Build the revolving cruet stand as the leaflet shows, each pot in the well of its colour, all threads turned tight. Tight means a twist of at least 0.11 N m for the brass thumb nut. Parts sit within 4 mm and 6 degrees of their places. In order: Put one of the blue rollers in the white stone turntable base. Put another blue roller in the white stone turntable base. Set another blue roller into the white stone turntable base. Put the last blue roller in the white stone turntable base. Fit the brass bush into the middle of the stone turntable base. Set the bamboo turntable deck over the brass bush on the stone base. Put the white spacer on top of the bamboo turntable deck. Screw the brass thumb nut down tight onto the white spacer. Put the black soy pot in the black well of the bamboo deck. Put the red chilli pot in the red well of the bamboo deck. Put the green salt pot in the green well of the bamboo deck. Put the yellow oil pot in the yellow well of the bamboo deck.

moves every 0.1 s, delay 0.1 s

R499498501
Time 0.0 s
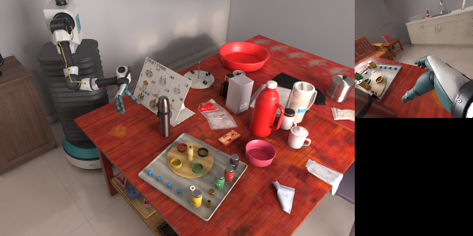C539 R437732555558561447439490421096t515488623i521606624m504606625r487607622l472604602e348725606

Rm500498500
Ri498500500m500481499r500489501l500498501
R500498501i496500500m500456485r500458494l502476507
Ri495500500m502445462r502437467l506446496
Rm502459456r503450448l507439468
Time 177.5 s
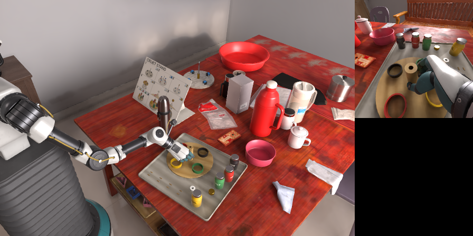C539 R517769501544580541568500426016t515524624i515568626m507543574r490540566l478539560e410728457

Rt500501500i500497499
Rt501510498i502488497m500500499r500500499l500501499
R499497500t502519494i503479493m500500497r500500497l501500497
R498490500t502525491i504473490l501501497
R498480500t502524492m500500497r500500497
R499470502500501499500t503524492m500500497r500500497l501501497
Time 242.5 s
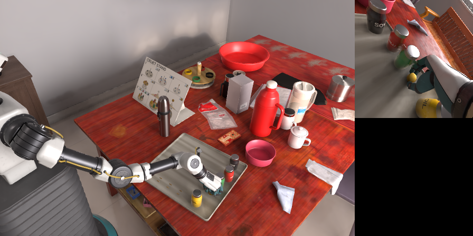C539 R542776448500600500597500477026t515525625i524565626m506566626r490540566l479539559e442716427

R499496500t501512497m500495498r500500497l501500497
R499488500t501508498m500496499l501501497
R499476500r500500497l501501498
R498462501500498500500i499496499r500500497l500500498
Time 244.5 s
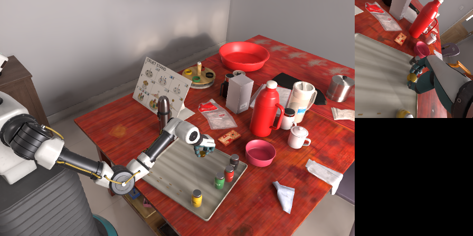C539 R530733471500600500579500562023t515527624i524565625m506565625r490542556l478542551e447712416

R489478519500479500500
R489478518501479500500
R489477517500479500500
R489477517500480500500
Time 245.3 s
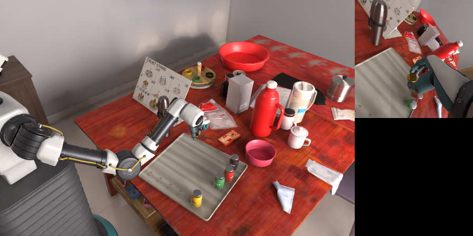C539 R522716486500600499530500595023t515527624i524565625m506565625r490542556l478542551e453700430

R488477518500480500500
R488477518501479500500
R488477517501479500500
R489479516500480500500
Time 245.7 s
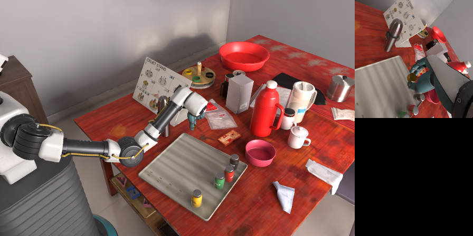C539 R518709492500600500506500600023t515527624i524565625m506565625r490542556l478542551e455694437

R490480516500482500500
R491483513500486500500
R493487509500490500500
hold
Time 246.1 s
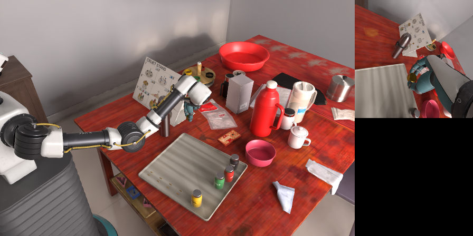C539 R515702499500600500480500598023t515527624i524565625m506565625r490542556l478542551e455682447

R497496501500498500500
hold
hold
hold
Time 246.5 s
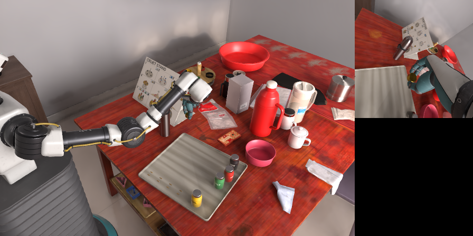C539 R514701500500600500476500597023t515527624i524565625m506565625r490542556l478542551e455681448

B500501499
R498498499 B500506497
B500513494
B501520491
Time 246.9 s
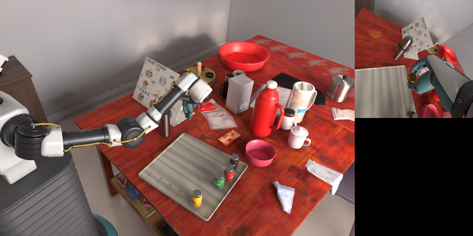C539 R514701499499600500477500597023t515527624i524565625m506565625r490542556l478542551e455681448

B501526488
B501533485
B501539482
B502545479
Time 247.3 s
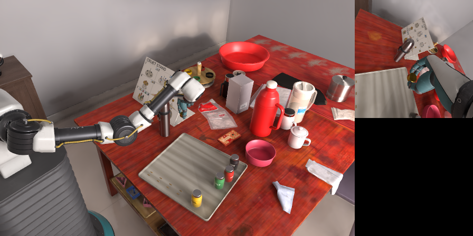C539 R507701501500600500481500598023t515527624i524565625m506565625r490542556l478542551e447681451

B502550477
B502556474
B502560472
B503564470
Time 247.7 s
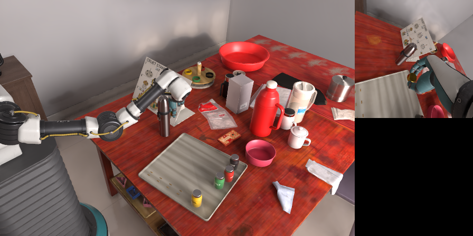C539 R495701504500600500488500599023t515527624i524565625m506565625r490542556l478542551e433681458

B503567469
B504570467
B504572466
B504575465
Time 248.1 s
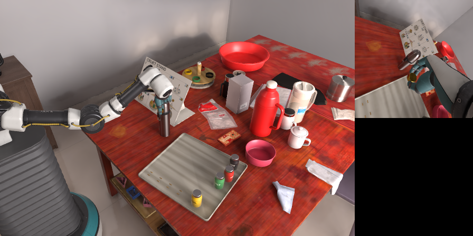C539 R480701509500600500497500600023t515527624i524565625m506565625r490542556l478542551e414681468

B504576465
B504578464
B504577463
B504576464
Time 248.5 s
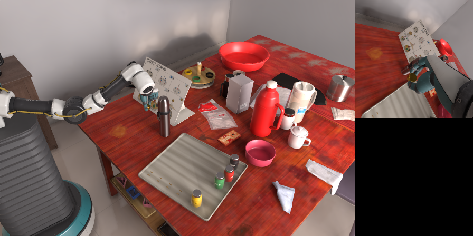C539 R463701516500600500507500600023t515527624i524565625m506565625r490542556l478542551e394681482

B504574466
B503574466
B503570467
B503567468
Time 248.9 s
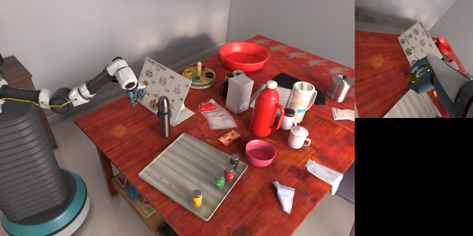C539 R448701525500600500517500599023t515527624i524565625m506565625r490542556l478542551e375681498

B503564470
B503559472
R499498500t500510497m501494497r500501500 B502555474
B502550477
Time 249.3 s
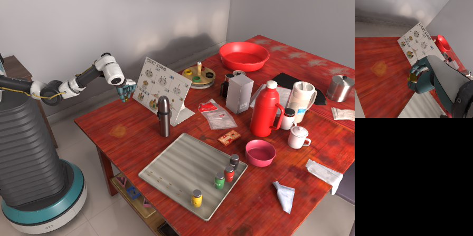C539 R436701533500600500525500597023t515527624i524565625m506565625r490542556l478542551e361681513

B501545480
B501539482
B501533484
B501526488
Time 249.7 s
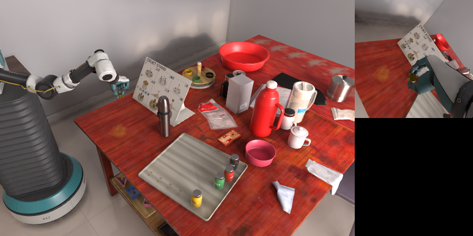C539 R427701540500600500531500595023t515527624i524564625m507565625r490543556l478542551e351681525

B501520491
B500513494
hold
hold
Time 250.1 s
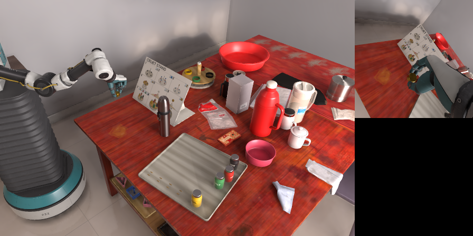C539 R425701543500600500533500594023t515527624i524564625m507565625r490543556l478542551e347681531

hold
hold
hold
hold
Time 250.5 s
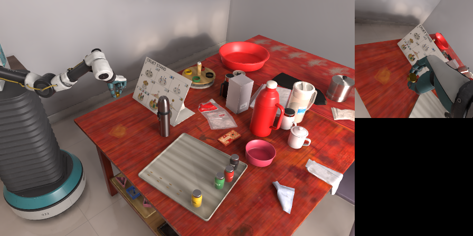C539 R425701542500600500533500594023t515527624i524564625m507565625r490543556l478542551e347681531

hold
hold
hold
hold
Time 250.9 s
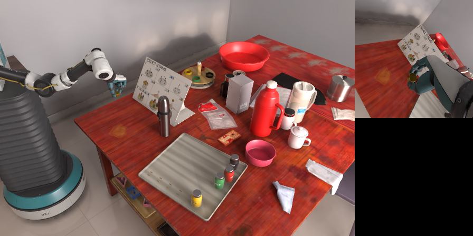C539 R424701543500600500533500594023t515527624i524564625m507565625r490543556l478542551e347681531

hold
hold
Rt501511498 B502502499
B506506498
B512511496
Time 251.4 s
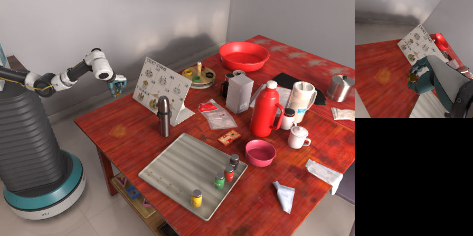C539 R424701542500600500533500594023t515527624i524564625m507565625r490543556l478542551e347681531

B519515495
B524520493
R500499502 B529525491
B534529489
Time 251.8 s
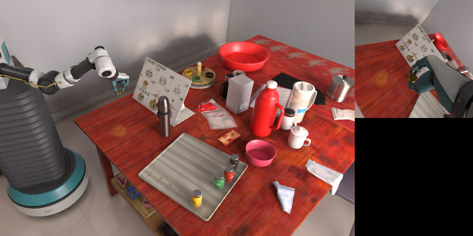C539 R428701548500600500535500594023t515527624i524564625m507565625r490543556l478542551e351681538

B538532489
B541534488
B544537487
B547539485
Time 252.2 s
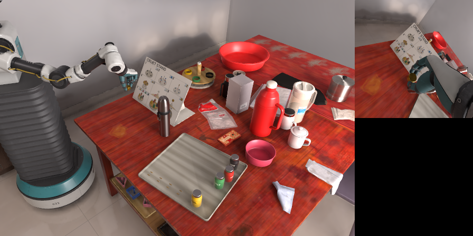C539 R438701559500600500538500593023t515527624i524564625m507565625r490543556l478542551e360681551

B549541485
Rt502511497m499495498 B550542485
B549542485
B549541485
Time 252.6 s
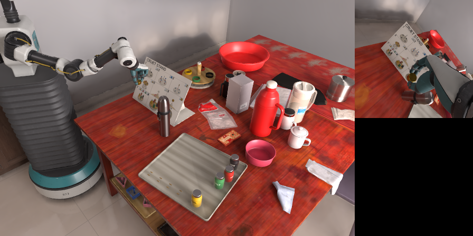C539 R451701573500600500542500591023t515527624i524564625m507565625r490543556l478542551e372681568

B548540485
B547539486
B544537487
B540534488
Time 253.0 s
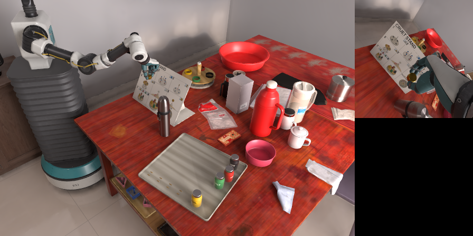C539 R464701586500600500545500589023t516527624i524565625m506565625r490543556l478542551e385681585

B537531489
B533528490
B528524491
B522519493
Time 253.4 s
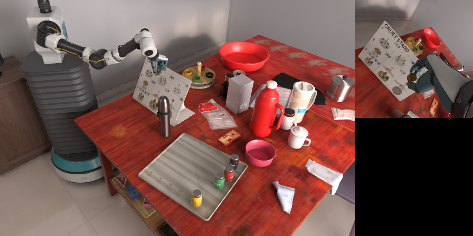C539 R475701596500600500548500588023t516527624i524565625m506565625r490543556l478542551e396681597

B517514495
B512510496
hold
B503503499
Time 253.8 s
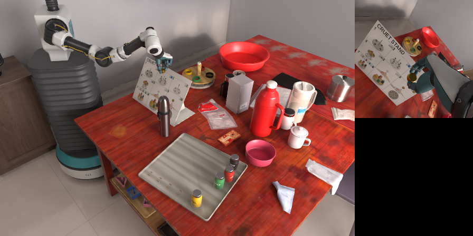C539 R481701601500600500550500587023t516527624i524565625m506565625r490543556l478542551e402681603

B505506499
B510513497
Rt500510498m500495499 B515520495
B521527494
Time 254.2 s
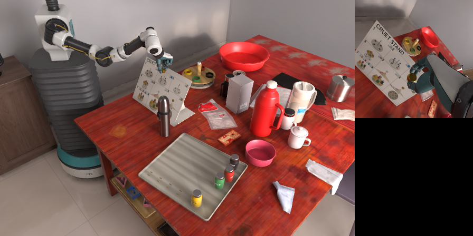C539 R481701602500600501550500586023t516527624i524565625m506565625r490543556l478542551e403681606

B526533492
B530538491
B533542490
B537546489
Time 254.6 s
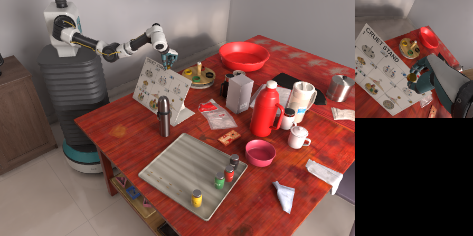C539 R489701614500600500552500585023t515527624i524564625m506565626r490543556l478542551e410681619

B540550487
B543553487
B544555487
B546557486
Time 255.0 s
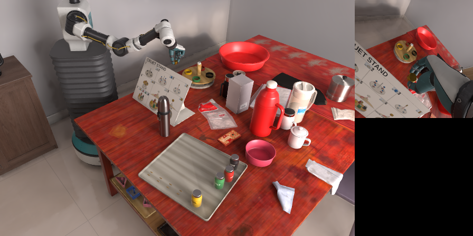C539 R500701629500600500555500583023t515527624i524564625m506565626r490543556l478542551e422681637

B547559485
B548559485
B547558486
B546557486
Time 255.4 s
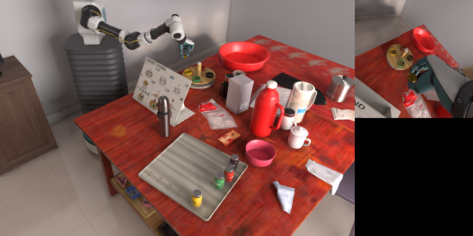C539 R514701648500600500558500581023t515527624i524564625m506565626r490543556l478542551e436681659

B543555487
B541552488
B539549488
B537545489
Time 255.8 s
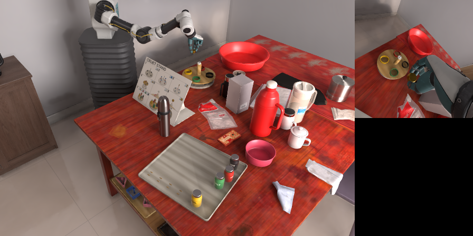C539 R529701666500600500561500579023t515527624i524564625m506565626r490543556l478542551e451681679

B533541490
B528536491
B524531492
B519524494
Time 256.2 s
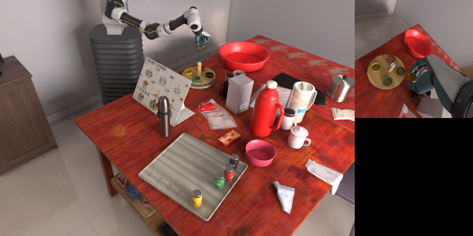C539 R540701678499600500564500577023t515527624i524564625m506565626r490543556l478542551e463681694

B515518496
B509511498
hold
hold
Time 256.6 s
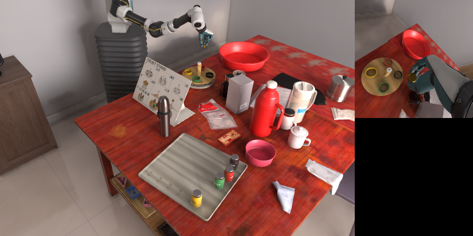C539 R546701684500600500565500576023t515527624i524564625m506565626r490543556l478542551e468681700

hold
R497505507500496500500 B500500500
R498514514500492500500
R497523520500487500500
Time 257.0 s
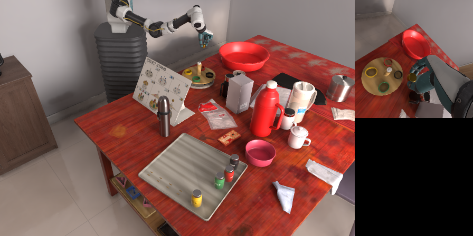C539 R545703684500600500562500578023t515527624i524564625m506565626r490543556l478542551e469682701

R495527521500484500500
R492529521500482500500
R492530521500482500500
R492530522500482499500
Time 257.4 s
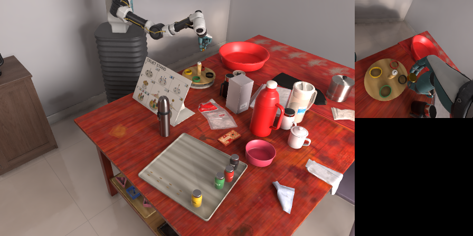C539 R544713691500600500547500588023t515527624i524564625m506565626r490543556l478542551e469686704

R493531522500482500500
R493531522500483500500
R495529519500485500500
R495525513500489500500
